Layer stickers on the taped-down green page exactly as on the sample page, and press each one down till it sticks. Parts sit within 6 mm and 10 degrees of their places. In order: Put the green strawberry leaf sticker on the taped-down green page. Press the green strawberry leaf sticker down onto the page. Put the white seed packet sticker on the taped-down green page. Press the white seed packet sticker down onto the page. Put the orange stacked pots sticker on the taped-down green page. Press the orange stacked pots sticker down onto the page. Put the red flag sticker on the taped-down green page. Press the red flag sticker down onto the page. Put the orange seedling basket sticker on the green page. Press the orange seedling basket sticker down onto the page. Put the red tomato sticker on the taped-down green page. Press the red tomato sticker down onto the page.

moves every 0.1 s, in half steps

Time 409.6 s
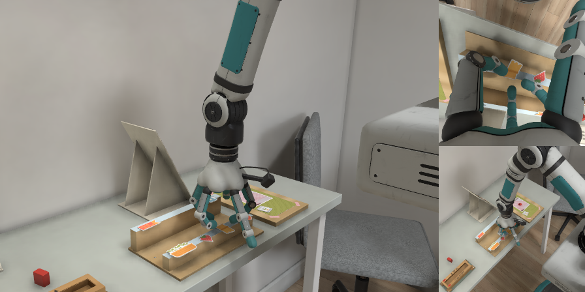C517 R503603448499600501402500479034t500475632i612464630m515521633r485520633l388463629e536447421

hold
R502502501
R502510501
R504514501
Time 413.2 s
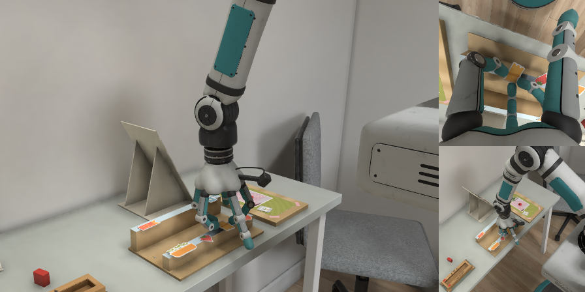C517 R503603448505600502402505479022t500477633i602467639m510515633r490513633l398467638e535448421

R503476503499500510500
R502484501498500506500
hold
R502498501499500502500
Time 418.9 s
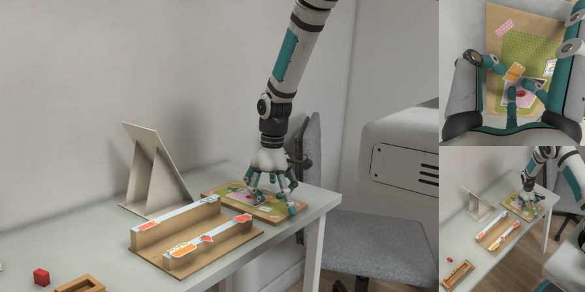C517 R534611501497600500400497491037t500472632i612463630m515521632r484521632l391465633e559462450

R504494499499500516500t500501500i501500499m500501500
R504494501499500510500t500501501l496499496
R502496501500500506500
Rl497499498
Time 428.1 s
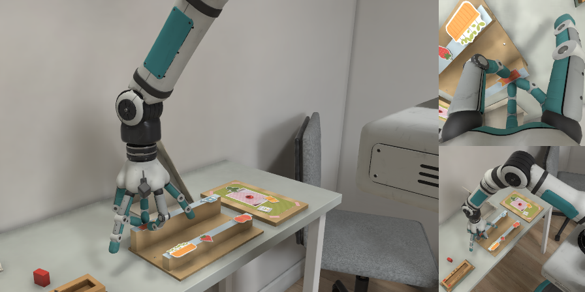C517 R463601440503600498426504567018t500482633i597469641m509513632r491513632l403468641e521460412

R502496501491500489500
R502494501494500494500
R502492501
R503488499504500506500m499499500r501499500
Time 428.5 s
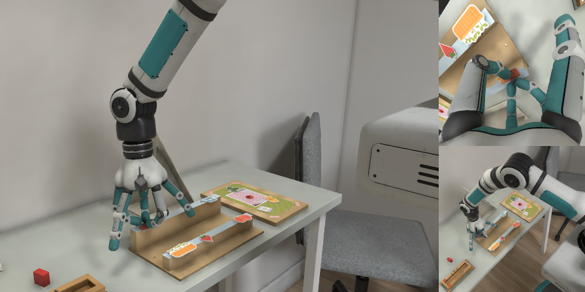C517 R463600440508599493427510567014t500484631i597469641m509512631r491511631l403468641e521463413

R503484499510500509500m499499500
R503476497510500509500t500500502i516495488m500501502r500501502l485495488
R505474497508498509500t500503501m498498501r502498501
R504482499504500506500t500504501m498497501r503497501
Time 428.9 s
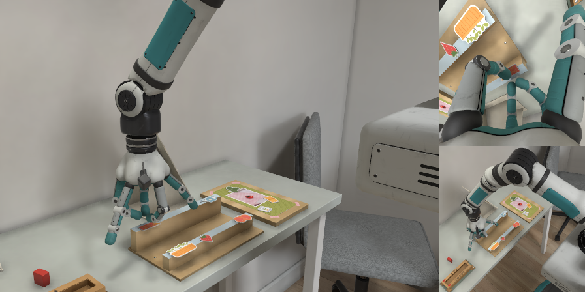C517 R463596439501600500426501567013t500485632i609465633m508512633r491511632l393465633e523456411

R502494501501500503500t500505500m497496500r503496500
Rt500505500m497496500r503496500
Rt500505500m497496500r503496500
Rt500503500r503497500
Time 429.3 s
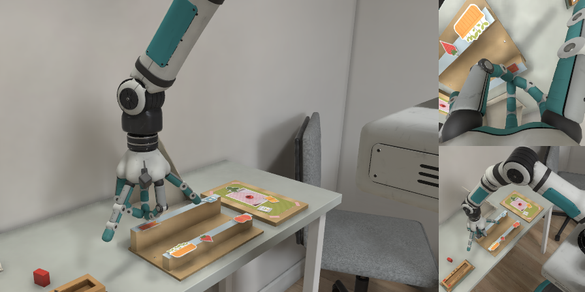C517 R463596440500600500426500567003t500491632i613464629m507507634r493507634l388464629e523455411

R503498499500498500500t500495500m502504499r498504499
R503498499500494500500t500490500m504507498r496508498
R503500499500492500500t500488500m505510499r494510499
R503506499499492502500t500490500m505508500r495509500
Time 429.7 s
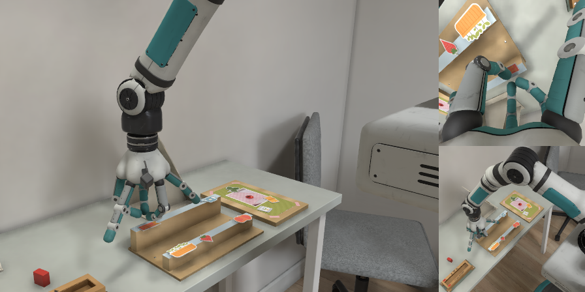C517 R463596439500600500423500564016t500483632i613464629m510513632r490513632l388464629e523455410

R502510501499494502500
R504508501m502503500
R502504501
hold
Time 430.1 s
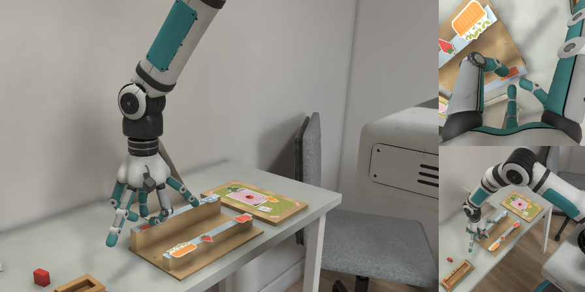C517 R463598439500600500422500562029t500477632i613464629m513518632r487518633l388464629e523457411

hold
hold
R504498499502512501500
R506498500502524501500
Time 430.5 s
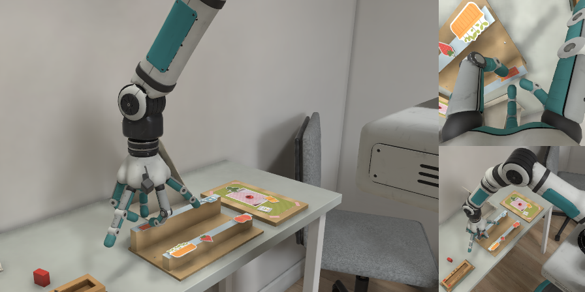C517 R463598439499600501426499567029t500477632i613464629m513518632r487518633l388464629e523457411

R506498500500518500500
R504498501500508500500
hold
hold
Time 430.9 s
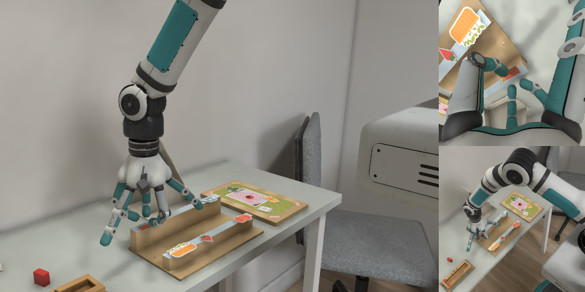C517 R464598439500600501430499571029t500477632i613464629m513518632r487518633l388464629e523457411

R503504499
R502512501
R502512501
R504508501
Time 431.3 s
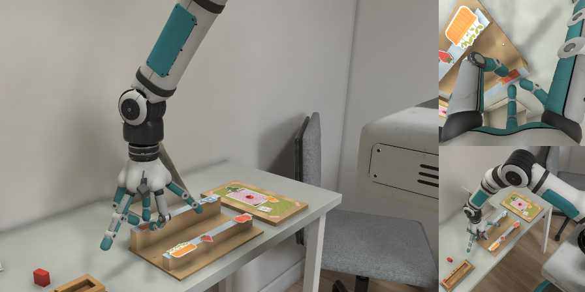C517 R464601439500600501430499571029t500477632i613464629m513518632r487518633l388464629e522458411

R502504501
hold
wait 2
Rt500503500m498498500r502497500
Rt500505500m497496500r503496500
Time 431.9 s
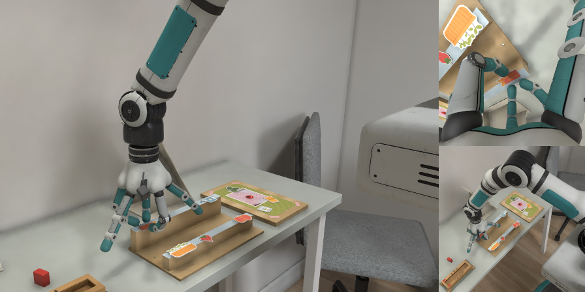C517 R464601440500600501430499571028t500478632i613464629m513518632r487518632l388464629e522459411

Rt500505500
Rt500505500m497496500r503496500
Rt500504500m497496500r503496500
R504498499t500500499m500499500r500499500
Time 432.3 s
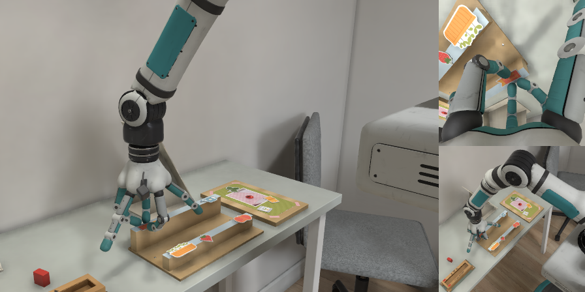C517 R463601440500600501430499571019t500482633i613464629m510514633r490514633l388464629e522459411

Rt500502497i498500502m499498497r501498497l501500501
Rt500503497i495501505m499497497r501497497l503501503
Rt500504498i494502506l505502504
Ri494502506l506502505
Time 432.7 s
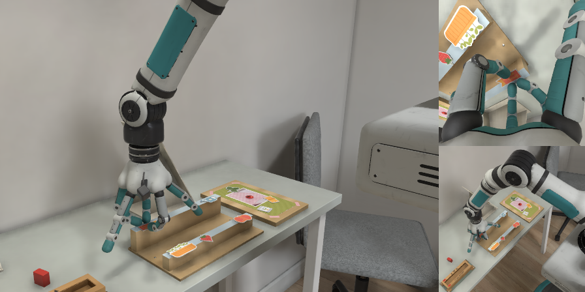C517 R464601439500600501430499571019t500482633i609464633m510514632r491514632l390464632e522459411

Ri494502505l506502505
Rl506502504
Ri496501503l506502504
Ri498501501l506502504
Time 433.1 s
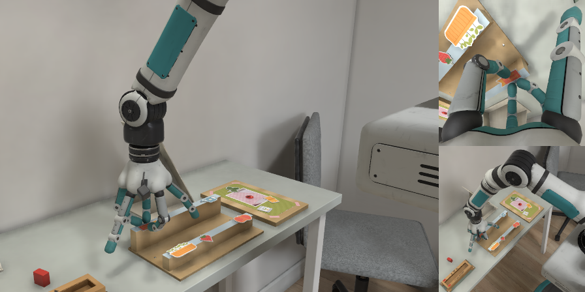C517 R464601439500600501430499571019t500482633i603466638m510514632r491514632l398467637e522459411

hold
Ri498501501l503501503
Ri495501503l504501503
Ri494502503r500497499l505501503
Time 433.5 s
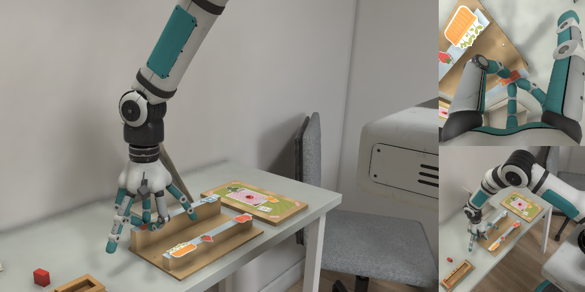C517 R464601439500600501430499571019t500482633i600468639m510514632r491514632l402468641e522459411

hold
Ri496501502m500497499
R502498501496498499500
R502498501494498494500
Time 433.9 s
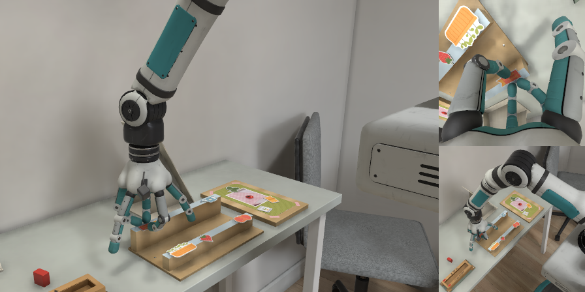C517 R464601439500600500429500571019t500482633i594469642m510514632r490514632l406469642e522459412

R501498503492500491500
R501498503489500490500
R502496501490500492500
R503494499
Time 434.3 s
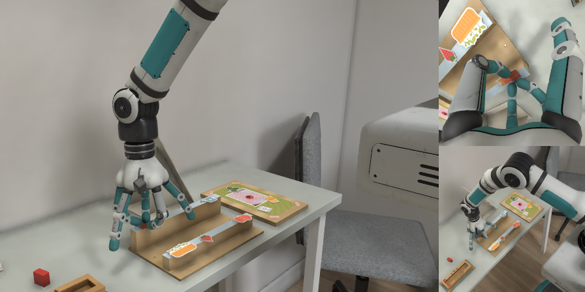C517 R464601440507599493430510570019t500482633i594469643m510514632r491514632l406469642e521462413

R503490499502500501500
R503486499508500507500
R503480499511500510500
R505474497510500509500
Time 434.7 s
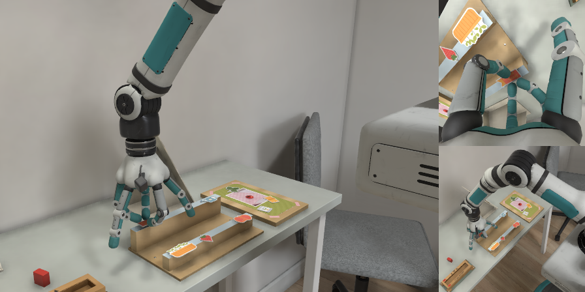C517 R464598439503600497429504571019t500482633i594469643m510514632r491514632l406469642e522458412

R504478499506500508500t500505496r499496499l501501501
hold
hold
R503498499
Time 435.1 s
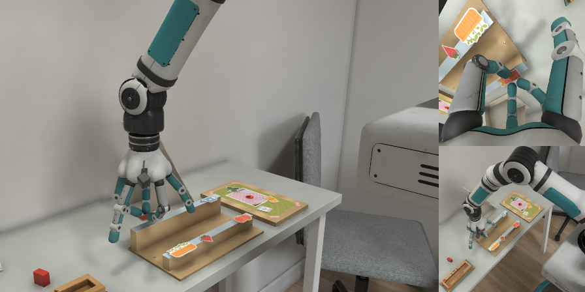C517 R464596439500600500429500571019t500482633i594469643m510514633r490514633l407470643e524455411

hold
R515496507t500504497i501500500m501497499r499497498l499499499
R535492522t500503498i503499498m501498500r499498499l496499498
R560492536i505498497l494498496
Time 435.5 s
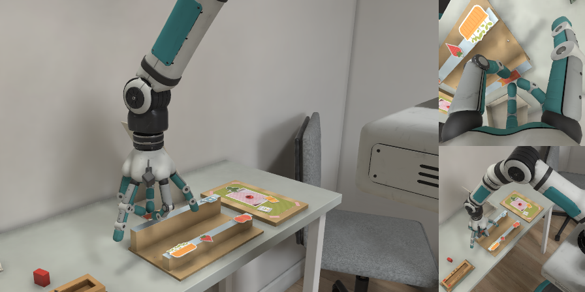C517 R467595441500600500429500571019t500482633i595469642m510514633r490514633l406469643e525453412

R581494548500498500500i507498496l493498496
R591496555t500502498i507498496m500499499r500499499l493498495
R594496558500496500500i506498496l494498496
R596498559501496498500t500502499i505499496r500499500l495498496
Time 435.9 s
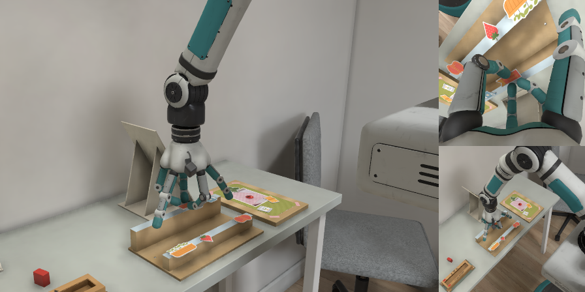C517 R486594453499600500428500569019t500482633i603467638m510515633r490514633l398467638e534448419

R597498557503496499500i504499497l496498497
R595498557i503499497l497499497
R594498558500496500500i503499498l497499498
R594498558t500501499
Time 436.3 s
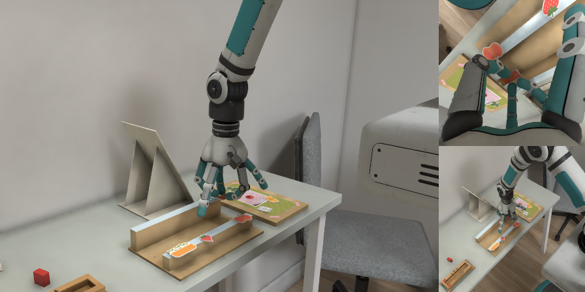C517 R506594466499600500426500567019t500483633i607465634m510515633r490514633l393465634e544445428

R595498557501496498500i502499499
R595498557
R597500557501496498500i502499498l499500499
R593512556
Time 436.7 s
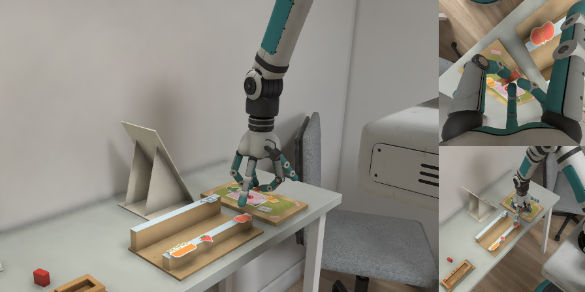C517 R527594479500600500424500565019t500482633i609465633m510514633r490514633l392465633e555444436

R586530552
R565544540501498498500
R535552520
R513548506502500501500
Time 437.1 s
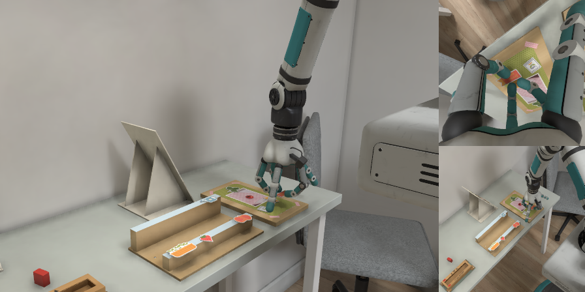C517 R541604488500600499423501564019t500482633i609464633m510514633r490514633l391465632e561451445

R503534499
R501518498
R501506498
hold
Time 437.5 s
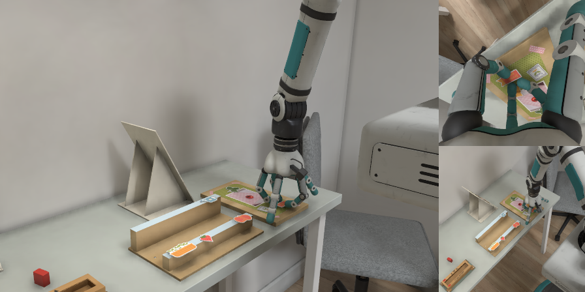C517 R541609488500600500423500564019t500482633i609464633m510514633r490514633l391465632e560455447

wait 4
R501498498
hold
hold
R501504498
R502508501500502500500
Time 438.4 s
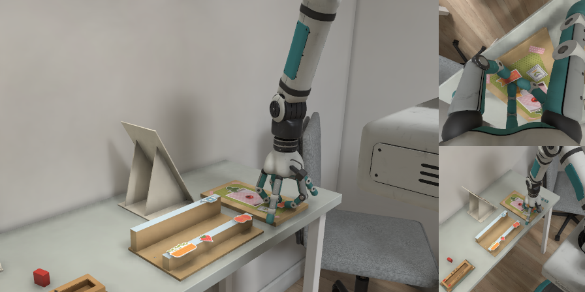C517 R541610488500600500423500564019t500482633i609464633m510514633r490514633l391465632e560455447

R502510501
R500508500
hold
R501502498
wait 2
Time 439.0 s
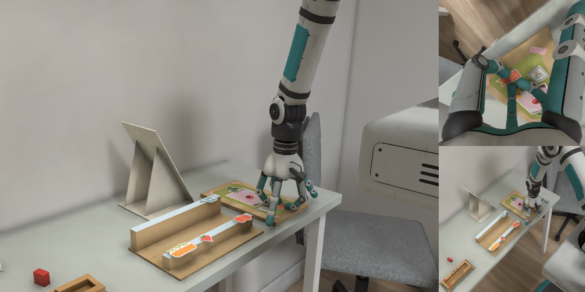C517 R541611488500600500424500565019t500482633i609464633m510514633r490514633l391465632e560456448

R500502500t500501500i501500499
R497500501t500501500i501500500m500500501r501500500
R498498499506500506500t500499500m500501500r500501500
R500498500510500514500i501500499m501501500r499501500
R503496499510500514500t500499500i500500501m501502500r498502500
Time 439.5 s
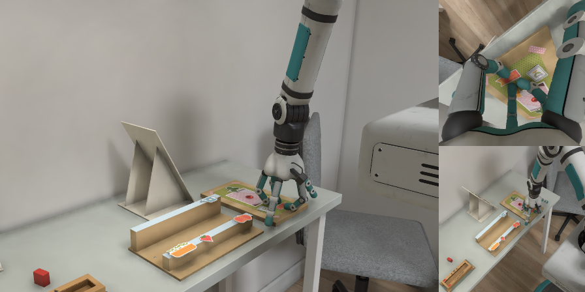C517 R540611488495600504424494565020t500482632i609465633m510515633r490514633l391465632e561455447

R503496499508500509500t500498500i498500502
Ri499500500m501501500
hold
R503498499t500499501
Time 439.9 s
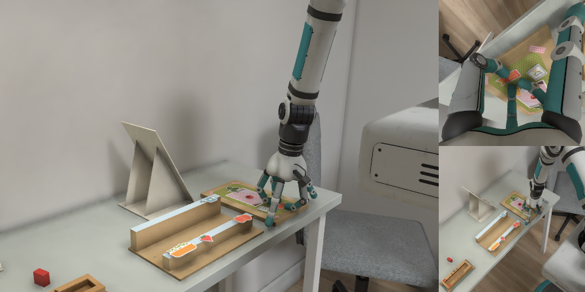C517 R540610488492599507424489564023t500480632i606465635m511516633r489516633l391465632e562454447

hold
hold
hold
R504500495t500503500i509497492m498497500r502497500l496499497
R507500492t500505500m497496500r503496500
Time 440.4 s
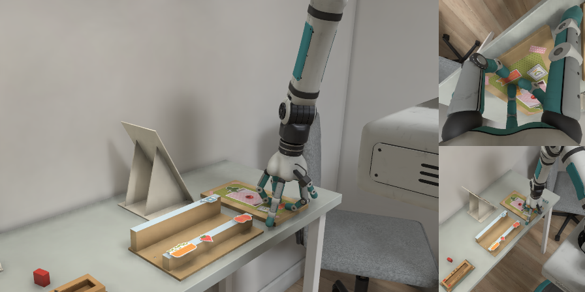C517 R541610488492599507424489564022t500481632i605466636m511516633r489516633l390464632e562454447

R506498494
Rt500501500i504499497m499498499r501498499l500499500
Rt500502498i499500501m498498498r502497498l504501503
Ri496501503m498498498l505502505
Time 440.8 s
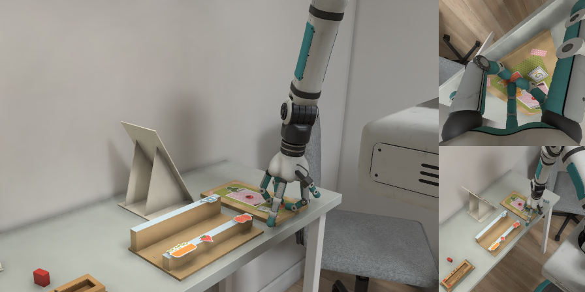C517 R542610487491599507424489564014t500485632i611464631m509512632r491512632l389464630e563454447

R500502500494500492500t500500501i501500498m500500501r500500501l499500499
R500504500486500485500t500501500i501500499m500499500r500499500l499500499
R500504500489500484500i497501503l502501502
R503504499494500487500t500500501i503499498m501501501r499501501l498499498
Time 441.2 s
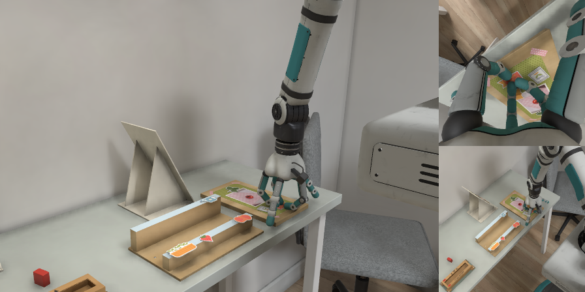C517 R541611487500600501424500565011t500486631i610464631m508510631r492510631l390464632e560456447

R503506497r499502502
R503506497499500497500r498503502
R503506497m501503503r498503503l497499497
R503506497498500499500r498503503
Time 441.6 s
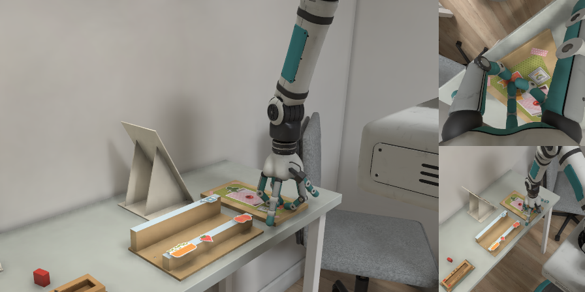C517 R542611487503600500424502565011t500486632i613463629m508510631r493510631l390464632e559457447

Rm501503504
Rr497504504
Rt500498500m502505504r496506504
R505506497499500496500t500496500m504508504r494508504
